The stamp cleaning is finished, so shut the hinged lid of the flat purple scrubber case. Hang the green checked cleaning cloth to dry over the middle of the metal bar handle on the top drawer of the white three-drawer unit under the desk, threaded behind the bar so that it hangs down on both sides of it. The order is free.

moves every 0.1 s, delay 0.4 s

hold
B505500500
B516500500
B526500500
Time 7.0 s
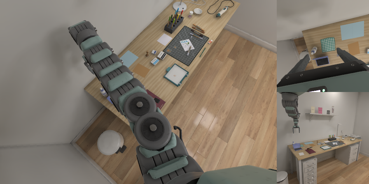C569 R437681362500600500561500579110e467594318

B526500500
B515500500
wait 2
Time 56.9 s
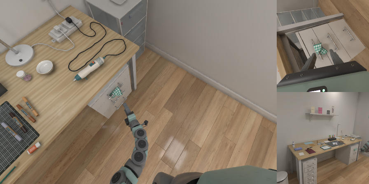C569 R479718302457543580509590456055e486663199

hold
R501500500
hold
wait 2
R498501503501503503482
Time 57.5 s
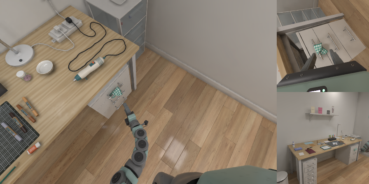C569 R479718302457542580509590457055e486663199

R496503506502506507500
R494504508502508510500
R492505508503510511500
R491506509503511512500
R492507509503511512500
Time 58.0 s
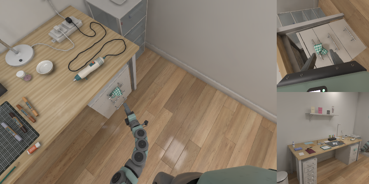C569 R479718303458541581506590457055e486664199

R493506510503511512500
R491506510502511512500
R491506510503511512500
R491506510503511513500
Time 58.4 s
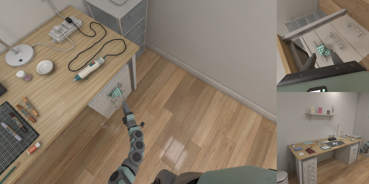C569 R476721307464531588485591462055e482667200

R492506510503511513500
R493506510503511512500
R492507510503510512500
R492506511503510512500
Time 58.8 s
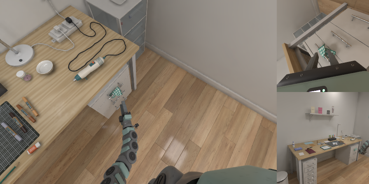C569 R472723311475521595463588471037e476669204

R494506511503510512500
R494505509503509510500
R495504507502506508500
R495504505501504506500
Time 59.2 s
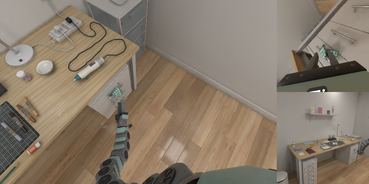C569 R469726315489512599443580483037e469671211

R498502502501502503500
hold
R501500500500500500500
hold
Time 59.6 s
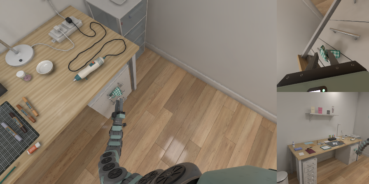C569 R466728319501508600430571496037e467674219

R500499501
R500499504
R501500509
R502501514
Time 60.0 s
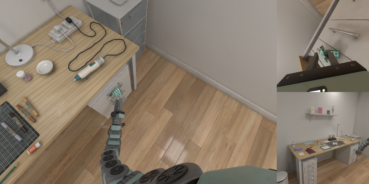C569 R466729320503507600428569498037e467675220

R502501516
R501500515
R500500513
R500501510
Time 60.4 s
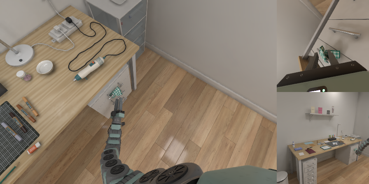C569 R466729322504507600428569498037e468675221

R500501508
R500500505
hold
hold
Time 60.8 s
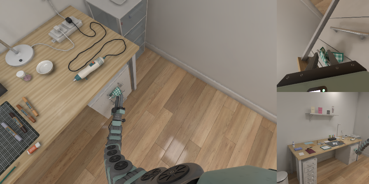C569 R466729328504507600428569498037e471676227

R499500499500500500463
hold
hold
hold
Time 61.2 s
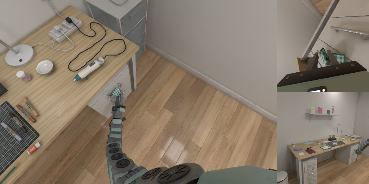C569 R467729331504507600428569498037e472677228

hold
hold
hold
hold
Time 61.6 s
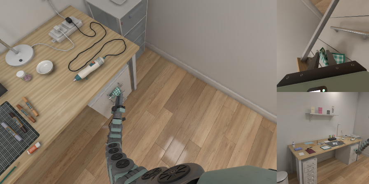C569 R466729330504507600428569498025e472677228

R500501500500500501500
R500502501499500504500
R499503502499501508500
R498503502498502512500
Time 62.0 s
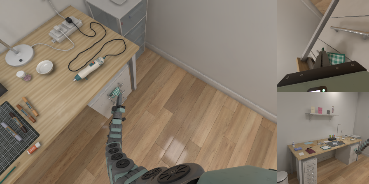C569 R466729330504507600428569498002e472677228

R499504502498503514500
R498505502498503515500
R499505502498503515500
R499504502498503514500
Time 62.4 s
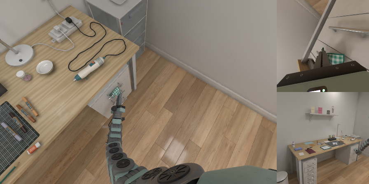C569 R466730331504508600422563498002e472677229

R499504502498502513500
R499503502498502511500
R500503501499502508500
R499502500499501504500
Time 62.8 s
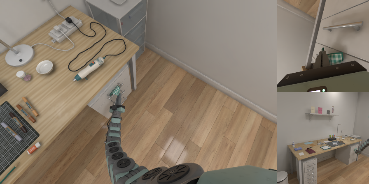C569 R465732332506512599410544500002e471676230

hold
hold
hold
R500501501
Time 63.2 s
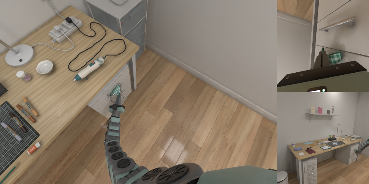C569 R465733332507515599405531502002e471676230

R500503501
R500504501
R500503500
R499502500
hold
